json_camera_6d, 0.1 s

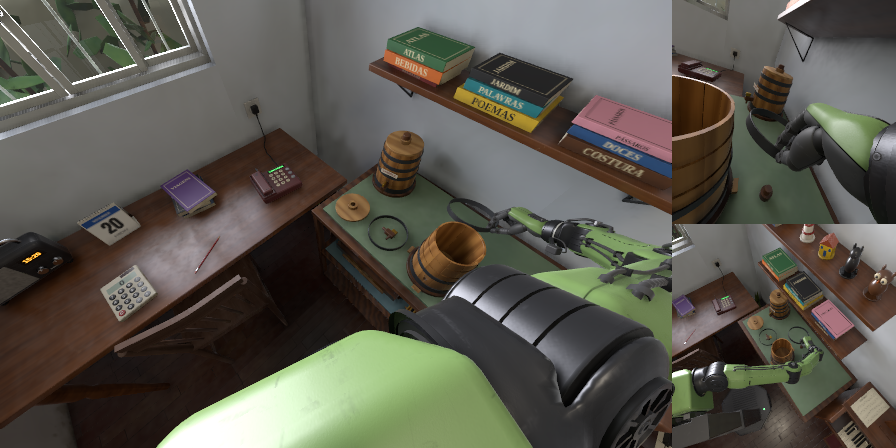R 510 16 751, -30 36 88, -25 -92 29, 0, tips 16 43 124, 25 55 126, 6 55 126, -10 43 56. Base. Camera 1613, 0 -54 -84
{"arm": {"position": [0.510, 0.016, 0.751], "rotation": [-0.920, 0.137, -0.367, -0.254, -0.922, 0.292], "gripper": 0.000, "thumb": [0.016, 0.043, 0.124], "index": [0.025, 0.055, 0.126], "middle": [0.006, 0.055, 0.126], "ring": [-0.010, 0.043, 0.056]}, "base": [0.000, 0.000, 0.000]}

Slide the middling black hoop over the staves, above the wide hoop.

{"arm": {"position": [0.510, -0.001, 0.726], "rotation": [-0.920, 0.138, -0.367, -0.255, -0.922, 0.291], "gripper": 0.000, "thumb": [0.021, 0.080, 0.102], "index": [0.019, 0.032, 0.114], "middle": [0.004, 0.031, 0.109], "ring": [-0.010, 0.043, 0.056]}, "base": [0.000, 0.000, 0.000]}
